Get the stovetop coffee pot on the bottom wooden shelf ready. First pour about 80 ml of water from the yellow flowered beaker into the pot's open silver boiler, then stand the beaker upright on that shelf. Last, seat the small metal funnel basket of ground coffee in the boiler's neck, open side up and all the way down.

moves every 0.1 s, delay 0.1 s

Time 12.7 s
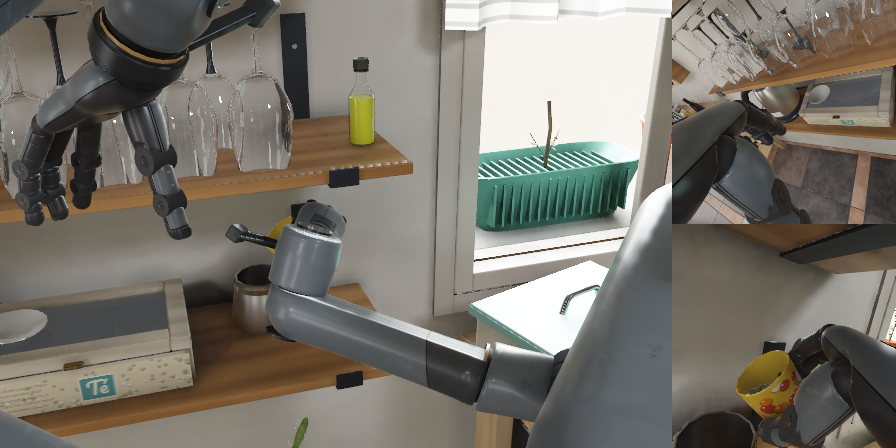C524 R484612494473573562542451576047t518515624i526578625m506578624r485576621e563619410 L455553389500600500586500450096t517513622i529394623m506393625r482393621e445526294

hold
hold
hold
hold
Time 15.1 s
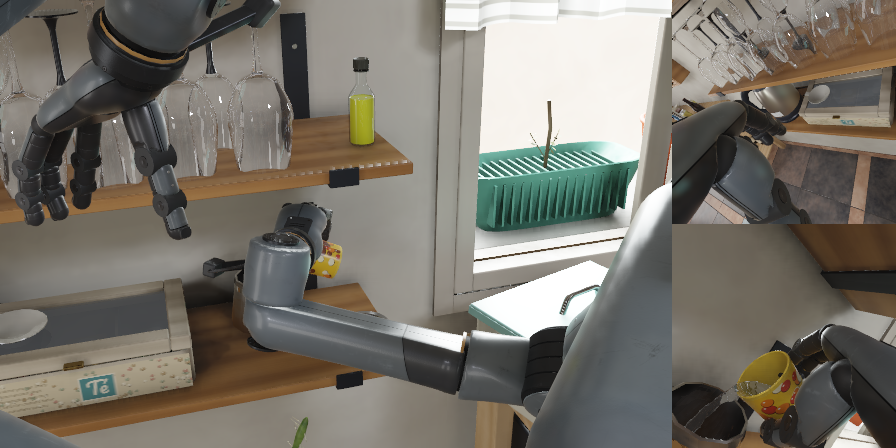C524 R484614495507575566517434573047t516514623i526577625m506578624r485576621e558615415 L455553389500600500586500450096t517513622i529394623m506393625r482393621e445526294

R498499499501500495500
R499498500501500495500
R499498500501500495500
R499499499500500494500
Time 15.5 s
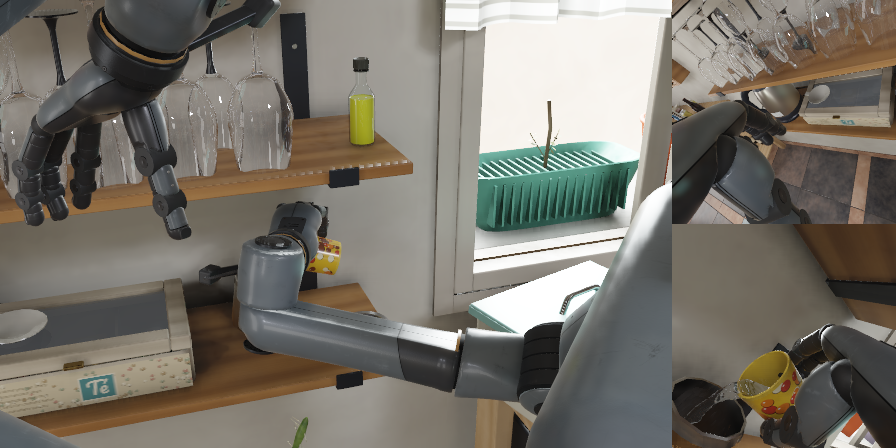C524 R483613495512573567512432572047t516514623i526577625m506578624r485576621e557614415 L455553389500600500586500450096t517513622i529394623m506393625r482393621e445526294

R499499499500500494500
R499499499501500495500
R499499500501500497500
R499499500500500498500
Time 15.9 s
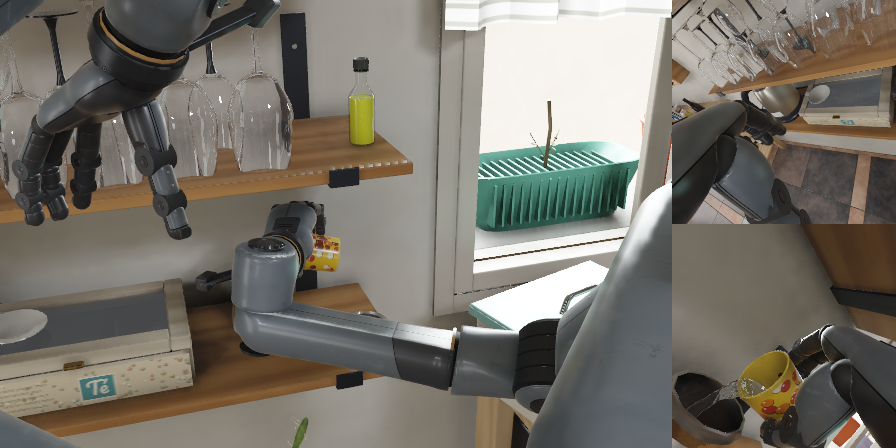C524 R483613495518572568507431572047t516514623i526577625m506578624r485576621e556614416 L455553389500600500586500450096t517513622i529394623m506393625r482393621e445526294

R500499500500500498500t502520497i500489498
hold
hold
hold
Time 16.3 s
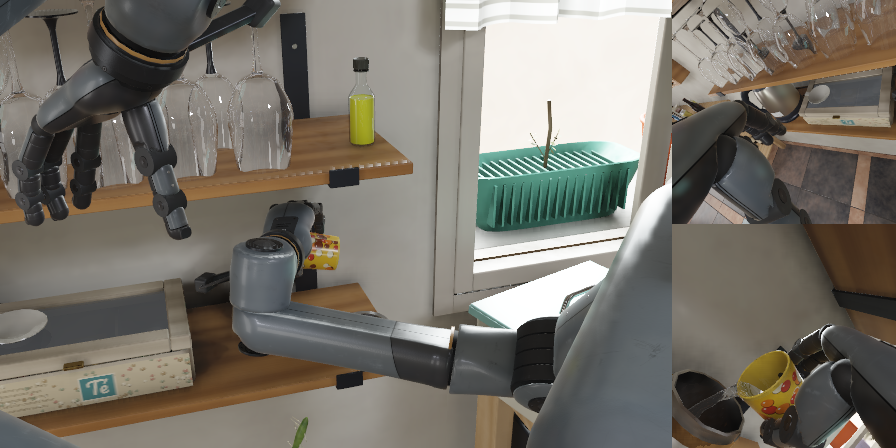C524 R483613495519571568506431572047t516514623i526577624m506578624r485576621e556613416 L455553389500600500586500450096t517513622i529394623m506393625r482393621e445526294

hold
hold
hold
hold
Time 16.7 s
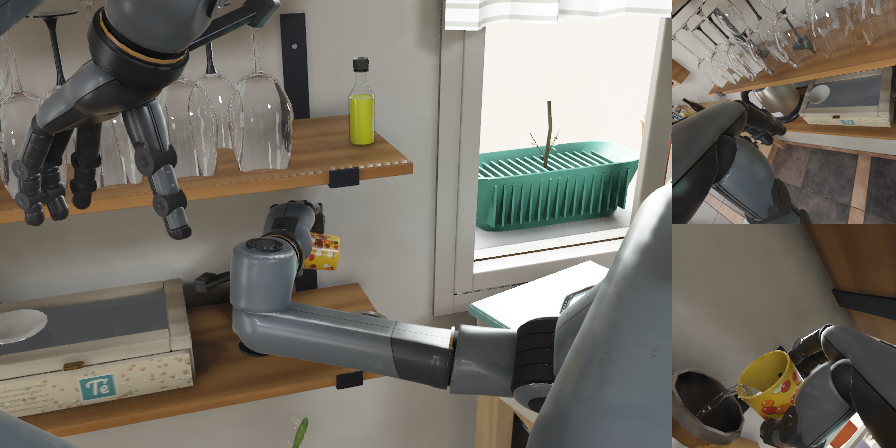C524 R483613495519571567506431572047t516514623i526577624m506578624r485576621e556613416 L455553389500600500586500450096t517513622i529394623m506393625r482393621e445526294

hold
hold
hold
hold
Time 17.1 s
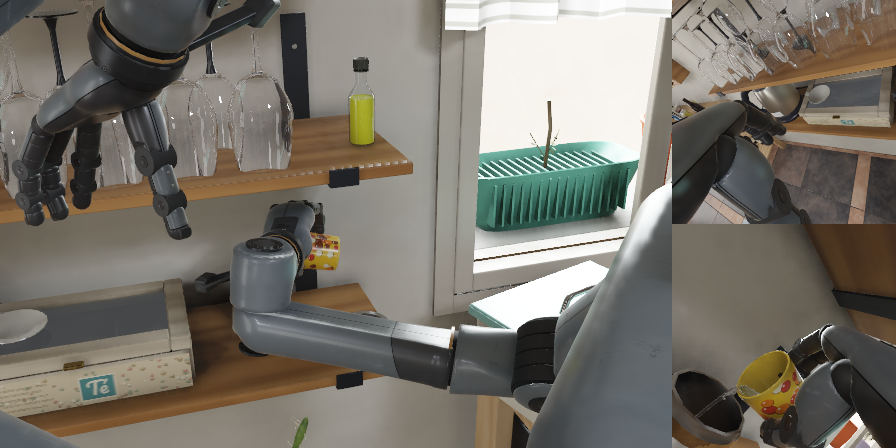C524 R483613495519571567506431572047t516514623i526577624m506578624r485576621e556613416 L455553389500600500586500450096t517513622i529394623m506393625r482393621e445526294

hold
hold
R501500499500500504500
R502500500499500508500
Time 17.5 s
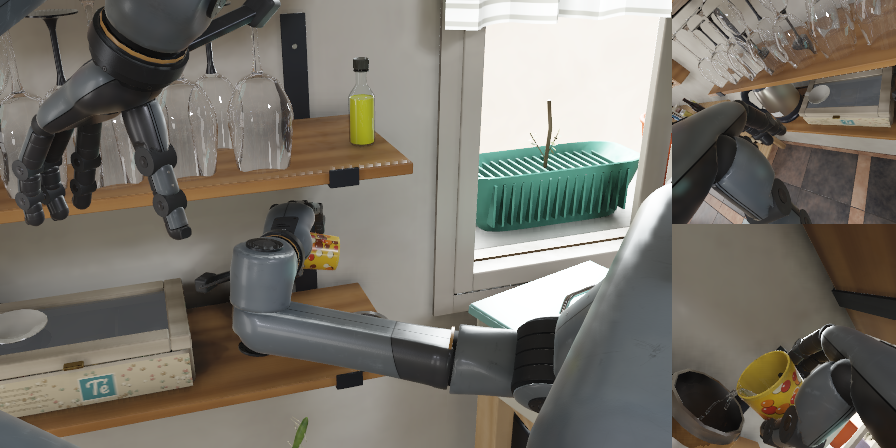C524 R483613494518572567507431572047t516514623i526577624m506578624r485576621e556614416 L455553389500600500586500450096t517513622i529394623m506393625r482393621e445526294

R502501500498500511500t503520497r499498500
R503501500498500514500e508503498
R503501500498500516500
R503499500498500517500
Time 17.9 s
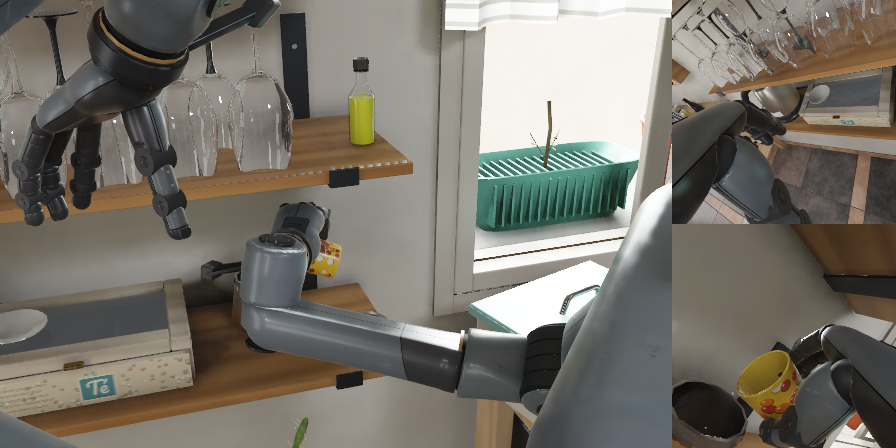C524 R484614495502576565521436574047t518515623i526578624m506578624r485576621e559615415 L455553389500600500586500450096t517513622i529394623m506393625r482393621e445526294

R502497500498500516500
R502496500498500516500
R501496497498499516500
R501498493498499516500
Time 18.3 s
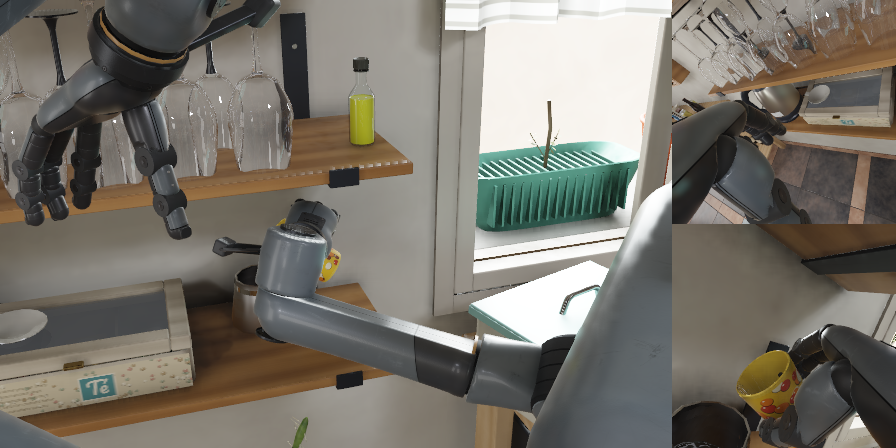C524 R483612494483576563535445576047t518515623i526578624m506578624r485576621e562618411 L455553389500600500586500450096t517513622i529394623m506393625r482393621e445526294

R500498486497497515500
R500498479496495513500
R499499475495493512500
R497500474495492512500
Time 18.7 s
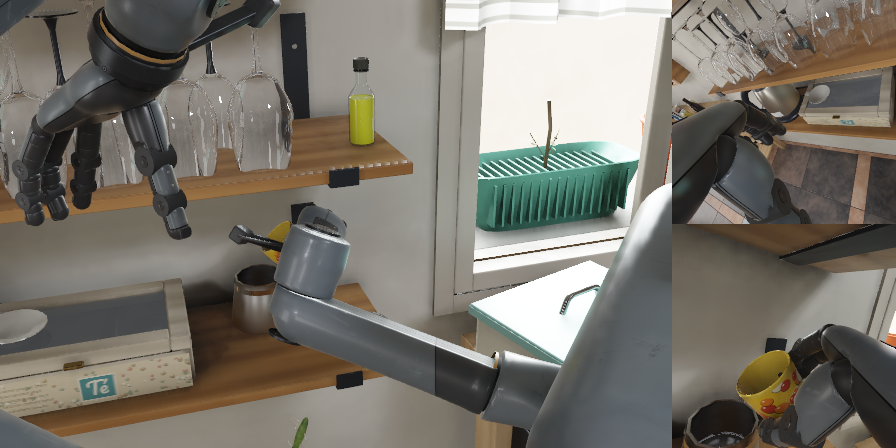C524 R482612486463574557540457581047t518515623i526578624m506578624r485576621e566622405 L455553389500600500586500450096t517513622i529394623m506393625r482393621e445526294

R495501475495492512500e514507486
R492502477495492513500e513506487
R490504479494492513500e511506486
R489505480494491513500
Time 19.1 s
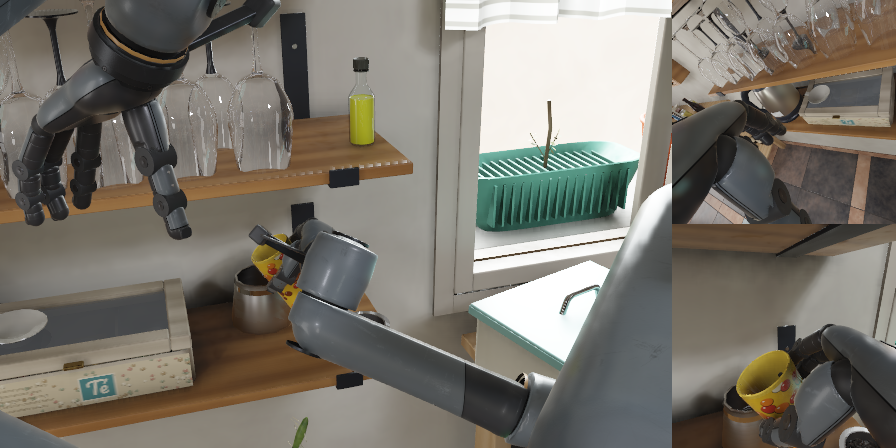C524 R478613475443568545536472589047t518515623i526578624m506578624r485576621e572625399 L456553389500600500586500450096t517513622i529394623m506393625r482393621e445526294

R486506483495491514500
R484507485495491514500
R484508488495492513500
R483509490495492512500
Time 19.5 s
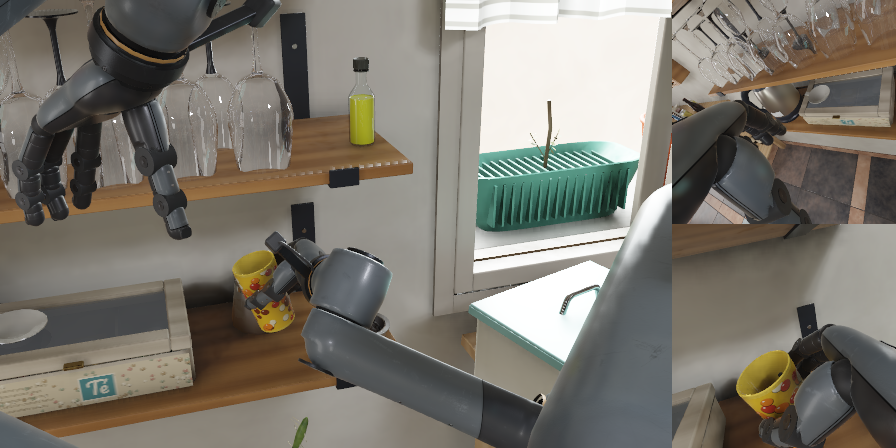C524 R471615468425558531528485595047t518515623i526578624m506578624r485576621e574626393 L456553388500600500586500450096t517513622i529394623m506393625r482393621e445526294

R482510492495492512500
R480511493495492512500
R482512494495493511500t501519497i500489498r499498500
R484512496496494509500e499500499
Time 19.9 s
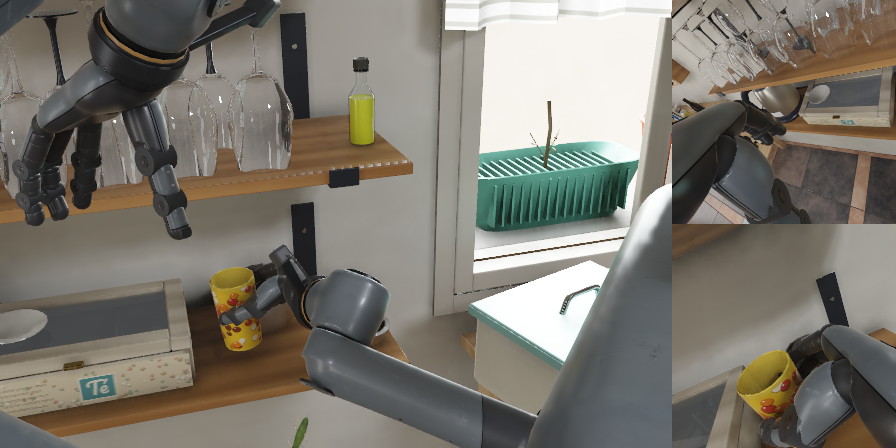C524 R462620465413545518518497598047t517515623i526578624m506578624r485576621e574627390 L455553389500600500586500450096t517513622i529394623m506393625r482393621e445526294

R490512498498496506500
R495512499499498503500
R499510499
R500507500
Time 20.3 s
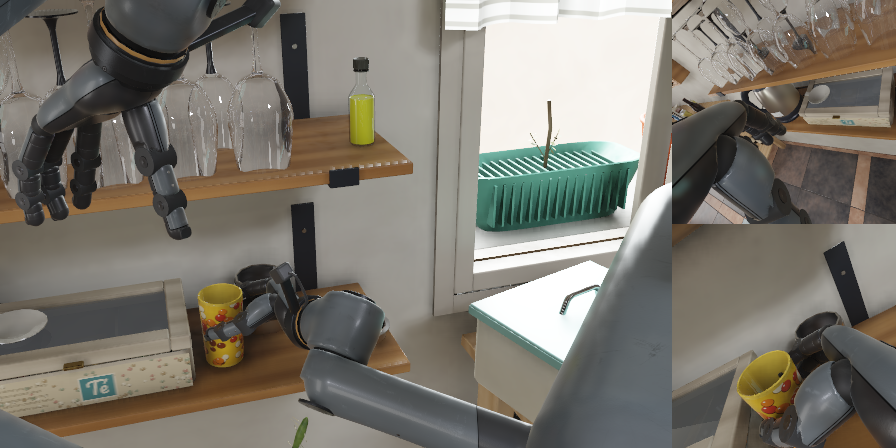C524 R459625464410541513515500599047t517515623i526578624m506578624r485576621e573627389 L455553389500600500586500450096t517513622i529394623m506393625r482393621e445526294

R500503500
hold
hold
Rt500510499i500495500m500497500r500499500
